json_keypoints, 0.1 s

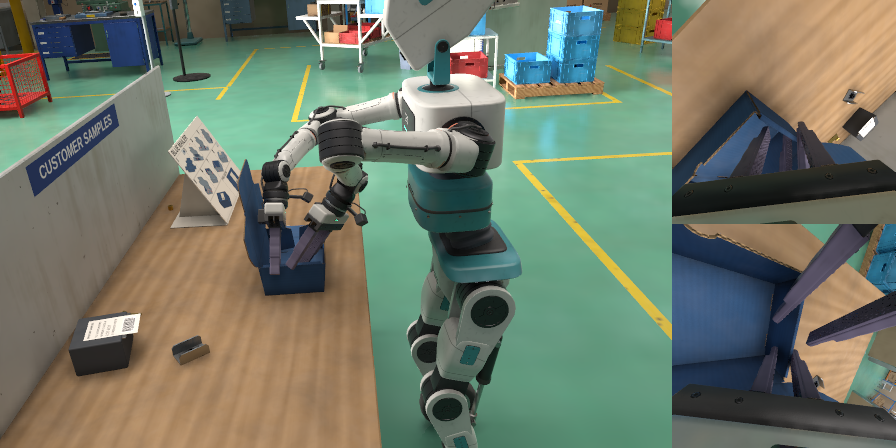R 510 126 71, 7 56 -82, -2 83 56, 24. L 449 128 90, 59 9 -81, 45 79 42, 52. Base. Camera 370 1442 820, -2 -90 -43, -100 5 -6
{"right": {"points": [501.5, 58.7, 170.0, 510.2, 108.1, 58.9, 509.1, 144.3, 83.5]}, "left": {"points": [379.0, 116.8, 187.1, 465.6, 156.2, 105.6, 432.9, 99.7, 75.3]}, "base": [0.0, 0.0, 0.000]}

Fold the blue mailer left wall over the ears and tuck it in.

{"right": {"points": [501.9, 57.7, 167.4, 510.3, 109.2, 57.5, 509.3, 142.5, 80.5]}, "left": {"points": [380.8, 103.4, 191.8, 473.7, 138.5, 115.4, 427.4, 100.4, 75.5]}, "base": [0.1, 0.0, 0.000]}
